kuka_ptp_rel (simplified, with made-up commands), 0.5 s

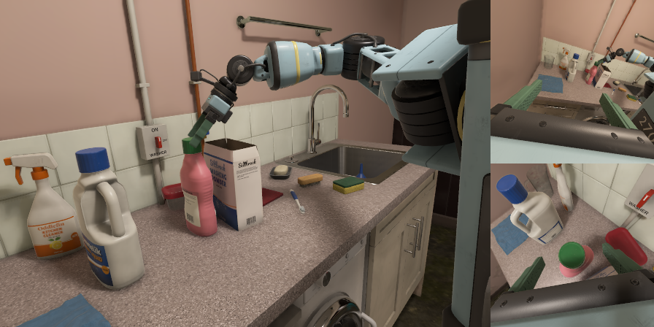R joints 68 124 -65 103 -68 46 -10, 288 -689 268, 64 -12 -76, -18 -98 1, 110. L joints 58 38 -19 120 -79 64 -10, 407 97 392, 21 -96 -19, -97 -22 7, 110. Torso joints 516. Camera 433 38 400, -35 -89 -28, -92 38 -6

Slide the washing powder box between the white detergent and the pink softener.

R: PTP_REL {A1 -6.08, A2 6.76, A3 8.47, A4 1.04, A5 -2.09, A6 5.65, A7 15.13}
L: PTP_REL {A1 0.10, A2 -0.02, A3 -0.02, A4 0.01, A5 -0.02, A6 0.01, A7 0.06}
